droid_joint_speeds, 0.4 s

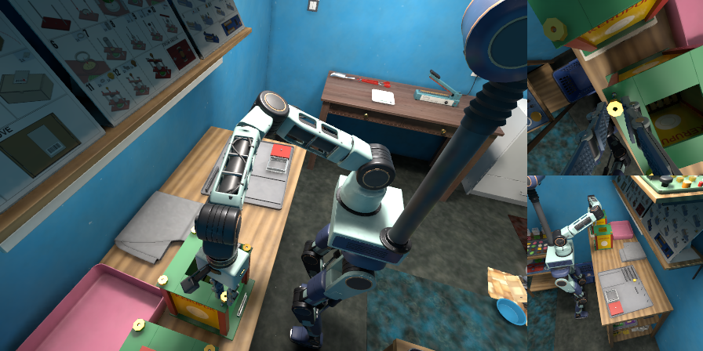R joints -7 66 84 93 -65 82 -161, 337 427 253, -1 2 -100, 98 -20 -2, 22. Torso joints 423. Base. Camera 210 686 928, 16 -71 -68, -96 -28 7

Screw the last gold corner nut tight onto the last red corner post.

[-0.06, 0.05, 0.01, -0.09, -0.04, 0.04, -0.02, 0.93, 0.001, 0.000, 0.000, 0.000]
